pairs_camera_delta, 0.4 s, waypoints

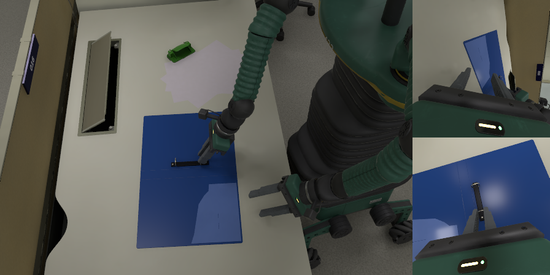R -11 62 1556, -42 57 70, -3 -79 62, 16. L 152 190 1402, -80 26 54, -47 -83 -30, 58. Camera 1311, -5 -60 -80

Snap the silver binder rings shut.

R: position x=-1 y=+1 z=+1 rotation rx=-0.1 ry=-0.1 rz=+0.1 grip=+24 | L: position x=+0 y=+0 z=+0
